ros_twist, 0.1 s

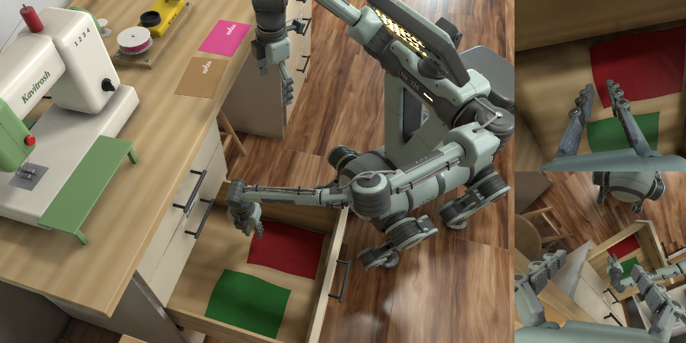R 495 -115 851, 0 0 -100, 0 100 0, 116. L 653 4 431, -12 -2 -99, -73 68 7, 26. Camera 843 605 1577, -21 -56 -80, -89 45 -8

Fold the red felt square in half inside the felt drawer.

right_twist: {linear: {x: 0.000, y: 0.000, z: 0.000}, angular: {x: 0.00, y: 0.00, z: 0.00}}
right_gripper: {position: 0.116}
left_twist: {linear: {x: 0.003, y: -0.003, z: -0.115}, angular: {x: 0.00, y: 0.00, z: 0.00}}
left_gripper: {position: 0.026}
